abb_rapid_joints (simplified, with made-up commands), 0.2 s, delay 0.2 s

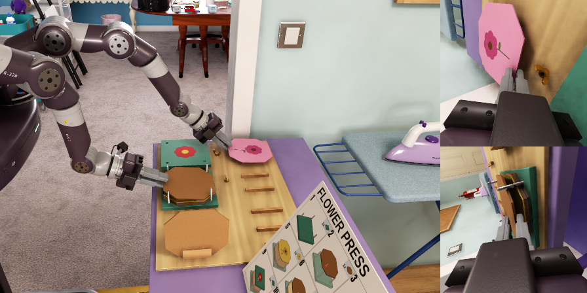R joints -46 36 73 63 47 -62 84, 480 35 56, 92 2 -38, -38 -1 -92, 13. L joints 8 67 16 65 -17 -14 -78, 694 257 34, 71 2 -71, -71 -3 -71, 8. Torso joints 798. Base. Camera 539 -850 739, 10 84 -54, 99 -10 4
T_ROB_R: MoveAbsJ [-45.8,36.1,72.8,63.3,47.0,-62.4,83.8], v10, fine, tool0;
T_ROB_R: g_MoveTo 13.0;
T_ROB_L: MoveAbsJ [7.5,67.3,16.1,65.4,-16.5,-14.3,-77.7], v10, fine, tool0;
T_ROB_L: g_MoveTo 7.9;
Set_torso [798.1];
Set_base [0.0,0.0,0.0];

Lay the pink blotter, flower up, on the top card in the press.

T_ROB_R: MoveAbsJ [-48.4,32.8,75.1,67.4,49.2,-65.1,83.2], v100, fine, tool0;
T_ROB_L: MoveAbsJ [7.9,58.0,24.0,73.2,-9.1,-33.7,-85.5], v200, fine, tool0;
T_ROB_L: g_MoveTo 0.0;
Set_base [-0.2,-0.1,0.0];
